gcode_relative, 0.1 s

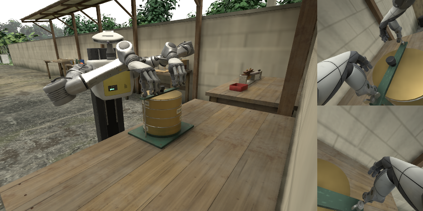R 719 -133 250, 30 0 -95, 95 0 30, 59, tips 13 14 134, 25 90 136, 6 89 135, -11 90 131. L 655 77 249, 27 -12 -96, -86 41 -30, 56, tips 13 -17 134, 25 -90 135, 6 -90 135, -11 -90 132. Base. Camera 1275 -540 424, -74 59 -32, 63 77 -2

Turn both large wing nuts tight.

T1 G91 G1 X-6.8 Y-4.0 Z-0.2 A0.0 B0.0 C0.0 S57.9
T2 G91 G1 X-7.3 Y2.3 Z0.0 A-0.1 B0.0 C-2.5 S58.1
